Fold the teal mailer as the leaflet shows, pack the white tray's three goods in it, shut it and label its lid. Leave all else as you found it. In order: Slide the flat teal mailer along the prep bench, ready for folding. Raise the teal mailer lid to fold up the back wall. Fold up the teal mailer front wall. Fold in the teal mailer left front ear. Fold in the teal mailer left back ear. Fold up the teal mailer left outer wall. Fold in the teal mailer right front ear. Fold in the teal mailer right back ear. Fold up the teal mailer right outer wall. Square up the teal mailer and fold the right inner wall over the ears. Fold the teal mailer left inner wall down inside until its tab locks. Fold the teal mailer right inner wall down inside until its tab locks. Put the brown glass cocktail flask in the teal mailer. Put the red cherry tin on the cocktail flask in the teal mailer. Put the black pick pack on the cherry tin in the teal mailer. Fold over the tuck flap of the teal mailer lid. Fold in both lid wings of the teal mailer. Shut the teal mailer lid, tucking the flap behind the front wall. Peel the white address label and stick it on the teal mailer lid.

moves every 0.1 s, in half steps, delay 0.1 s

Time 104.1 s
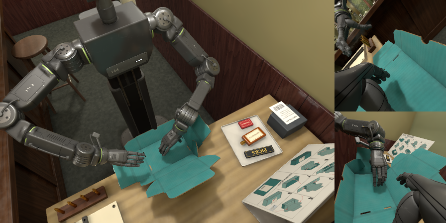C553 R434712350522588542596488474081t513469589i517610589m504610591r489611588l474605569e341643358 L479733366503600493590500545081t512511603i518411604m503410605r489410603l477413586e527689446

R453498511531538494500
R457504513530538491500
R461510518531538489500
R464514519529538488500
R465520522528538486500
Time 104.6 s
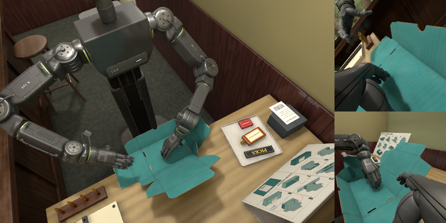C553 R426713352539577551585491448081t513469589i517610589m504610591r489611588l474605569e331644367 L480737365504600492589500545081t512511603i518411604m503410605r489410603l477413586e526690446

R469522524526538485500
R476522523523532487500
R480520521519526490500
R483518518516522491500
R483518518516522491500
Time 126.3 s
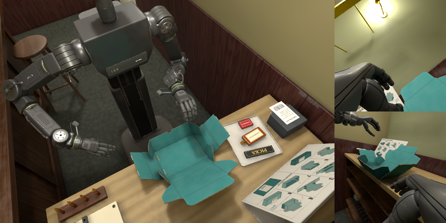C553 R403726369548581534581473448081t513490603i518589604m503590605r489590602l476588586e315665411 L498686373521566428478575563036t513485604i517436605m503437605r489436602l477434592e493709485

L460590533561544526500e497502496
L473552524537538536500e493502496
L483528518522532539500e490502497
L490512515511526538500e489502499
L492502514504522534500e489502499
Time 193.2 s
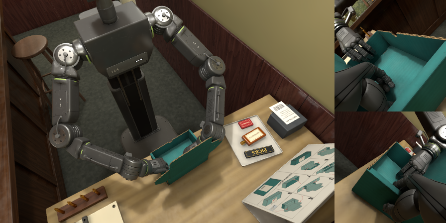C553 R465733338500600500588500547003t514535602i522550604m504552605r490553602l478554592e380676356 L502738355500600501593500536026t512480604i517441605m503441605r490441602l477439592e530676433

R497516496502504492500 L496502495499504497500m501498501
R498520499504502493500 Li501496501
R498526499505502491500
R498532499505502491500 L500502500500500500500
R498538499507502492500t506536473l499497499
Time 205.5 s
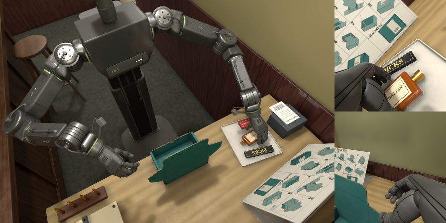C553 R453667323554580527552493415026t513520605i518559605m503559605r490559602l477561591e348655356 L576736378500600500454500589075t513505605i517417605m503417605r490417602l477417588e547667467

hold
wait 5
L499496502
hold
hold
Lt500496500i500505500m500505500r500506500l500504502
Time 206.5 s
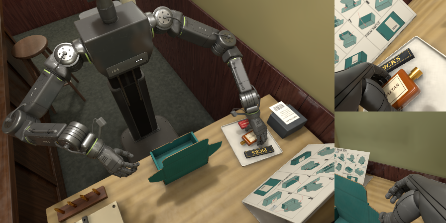C553 R453667323554580527552493415026t513520605i518559605m503559605r490559602l477561591e348655357 L576738378500600500454500589075t513505605i517417605m503417605r490417602l477417588e547669467

hold
Lt500496500i500505500l500504502
Lt500497500i500505500m500505500r500506500l500504502
Lt500496500i500505500m500505500r500506500l500504502
Li500505500m500505500l500504501
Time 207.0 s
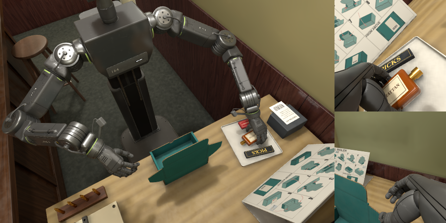C553 R453667323554580527552493415026t513520605i518559605m503559605r490559602l477561591e348655357 L577738378500600500454500589065t513500605i517423605m503422605r490423602l477421590e547669467

Lt500496500i500505500m500505500r500505500l500505501
Lt500497500i500505500m500505500r500505500l500504500
Lt500496500i500505500m500505500r499505500l499502499
Lt500501500i501500500m500505500r499500500
Li500499500m500505500r500499500
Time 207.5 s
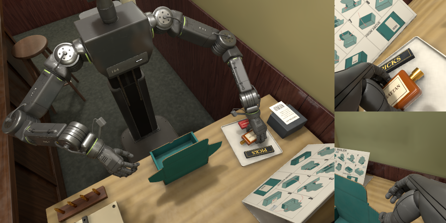C553 R453667323554580527552493415026t513520605i518559605m503559605r490559602l477561591e348655357 L577738378500600500454500589054t513497605i517430605m503430605r490431602l478430593e547669467

Lt500496500i500502500m500500499r500501500l500503499
Lt500490500i500505500m500500499r500501500
Lt500485500i500507500m500501500
Lt500487500m500503500r500502500
Lt500487500i500507500m500504500l500502500
hold
Li500507499
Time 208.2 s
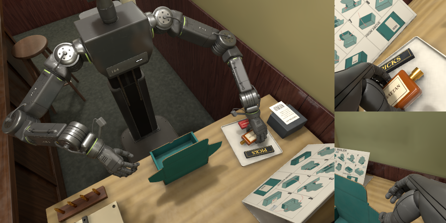C553 R453667323554580527552493415026t513520605i518559605m503559605r490559602l477561591e348655357 L577738378500600500454500589052t513496605i518431605m503431605r489432602l477433591e547669467

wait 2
L497462501
L493426501
L471402503500500500500
L442400507
L407420511
L382440511
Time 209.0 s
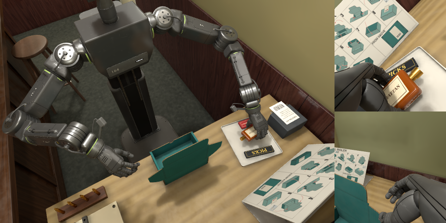C553 R453667323554580527552493415026t513520605i518559605m503559605r490559602l477561591e348655357 L573726378500600500454500589052t513496605i518431605m503431605r489432602l477434591e549664471

L365456514
L357464512e500498509
L355468512499502502500
L355470508
L353474498
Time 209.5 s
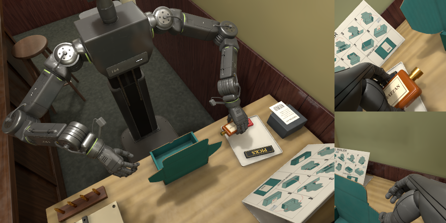C553 R453667323554580527552493415026t513520605i518559605m503559605r490559602l477561591e348655357 L549717380501600500454500589052t513496605i518431605m503431605r489432602l477434591e549662475

L356478484502502501500
L361484463t498487499
L365490447e472542396
L370494434e473522378
L373494427499502502500e472498367
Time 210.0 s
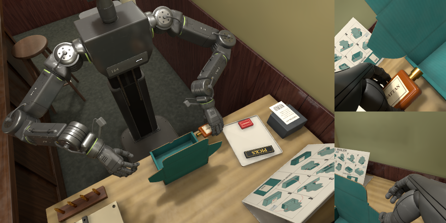C553 R453667323554580527552493415026t513520605i518559605m503559605r490559602l477561591e348655357 L522714376500600501455500589052t512496605i518431605m503431605r489431602l477434591e546670465

L375496424e467482359
L380500424e462466359
L395522430e458458368
L415546434t501487500e454464387
L442572444e451488414
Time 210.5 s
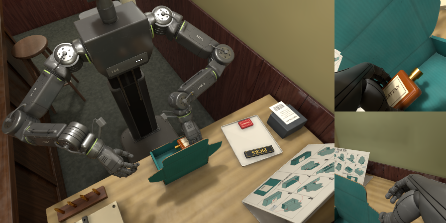C553 R453668323554580527552493415026t513520605i518559605m503559605r490559602l477561591e348655356 L498714361499600500455499590052t512496604i518431605m503431605r489431602l477434591e540667438

L462588452498502499500e450514441
L478590465
L486584479
L494572490
L496560498
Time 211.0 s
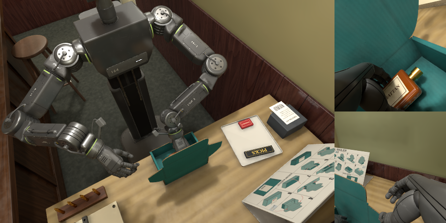C553 R453668322554580527552493415026t513520605i518559605m503559605r490559602l477561591e348655357 L490730351500600500456500590052t513496605i518431605m503431605r489431602l477434591e531668426

L502540501
L501522503
L501508503
hold
hold
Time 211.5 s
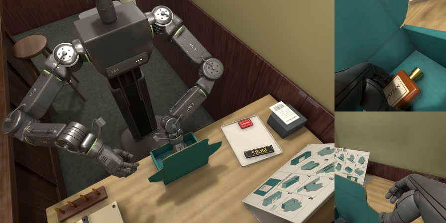C553 R453667323554579527552493415026t513520605i518559605m503559605r490559602l477561591e348655357 L489738350500600500456500590052t513496605i518431605m503431605r489431602l477434591e528672426

hold
hold
hold
L503500504
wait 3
L503500504t499490500i500505500
Lt500497500i500502500m500501500r500501500
Lt500501500i500499500m500499500r500499500l500499500
Lt500501500i500499500m500498500r500498500l500498500
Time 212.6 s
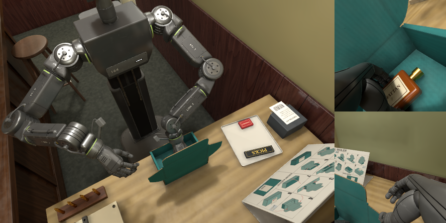C553 R453668323554579527552493415026t513520605i518559605m503559605r490559602l477561591e348655357 L490738350500600500456500590054t513497605i518430605m503431605r489432602l477434591e528672427

Lt500502500i500498500m500497500r500497500l500497500
Lt500502500i500497500m500497500r500497500l500497500
Lt500505500i500493500m500493500r500493500l500493500
Li500492500m500492500r500491500l500492499
Lt499502500l500490498
Lt499499500
hold
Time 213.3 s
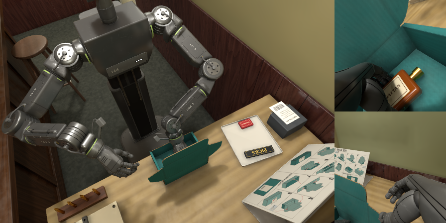C553 R453667323554579527552493415026t513520605i518559605m503559605r490559602l477561591e348655357 L490738351500600500456500590068t513502605i518422605m503421606r489421602l477423591e528672427

hold
L500492504
L498458508
L496418512e522462496
L495386513e531438489
L499374518500502500500e538426493
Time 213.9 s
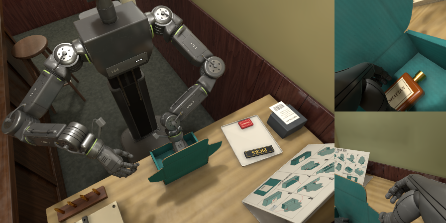C553 R453668323554579527552493415026t513520605i518559605m503559605r490559602l477561591e348655357 L489731351500600500456500590068t513501605i518421605m503421605r489420602l477419589e530671427

L521390532501514498500
L546414545500528496500
L567446557498540495500
L580468562498548495500
L586482564498550495500e566454609
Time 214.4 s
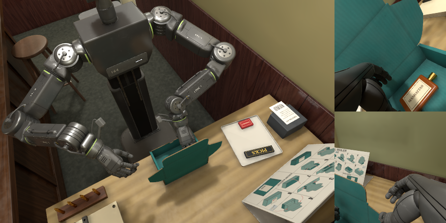C553 R453668323555579527552493415026t513520605i518559605m503559605r490559602l477561591e348655356 L496714358502600499469502595068t513501605i518421605m503421605r489420602l477419589e540658432

L588488564497552494500e556452610
L588490564497550494500
L588492564497550494500
L588494561499550493500
L589496559499552493500
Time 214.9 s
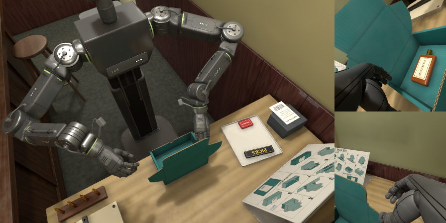C553 R453667323554579527552493415026t513520605i518559605m503559605r490559602l477561591e348655357 L513712370506600496504504600068t513501605i518421605m503421605r489420602l477419589e551649454

L588500556499552493500
L589502555497550494500
L589504550497550494500
L591508547495550493500
L591510542495550493500
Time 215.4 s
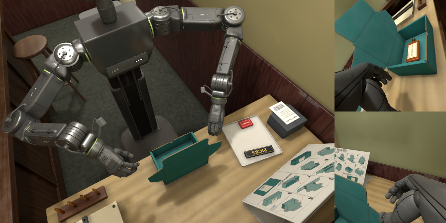C553 R453667323554580527552493415026t513520605i518559605m503559605r490559602l477561591e348655357 L530713380508599493538504593068t513501605i518421605m503421605r489420602l477419589e554642470

L590512540497550494500
L588514539497552494500
L588514539497552494500
L587514538497552494500
L587514538495552493500e500516484
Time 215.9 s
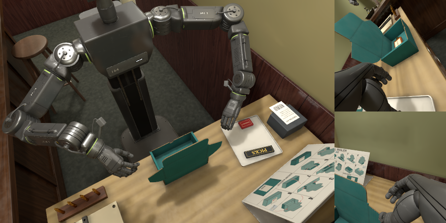C553 R453667323554580527552493415026t513520605i518559605m503559605r490559602l477561591e348655356 L548716388509599488566503575068t513501605i518421605m503421605r489420602l477419589e554643476

L586514539495552493500e500514479
L587516540495552493500e500516466
L587516540497552494500
L583516536497550494500
L560510528498536495500
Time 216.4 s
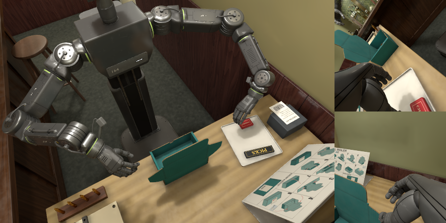C553 R453667323554580527552493415026t513520605i518559605m503559605r490559602l477561591e348655356 L566719395508598482588502548068t513501605i518421605m503421605r489420602l477419589e554646473

L534506516
hold
hold
hold
hold
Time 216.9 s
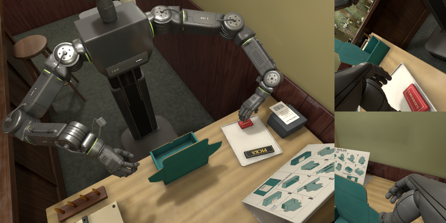C553 R453667323554580527552493415026t513520605i518559605m503559605r490559602l477561591e348655357 L572720398507598481593500537068t513501605i518421605m503421605r489420602l477419589e553648468

hold
hold
L496498500
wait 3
L497498501
hold
hold
L496530500500502500500t500506500i500494500m500494500r500494500l499496498
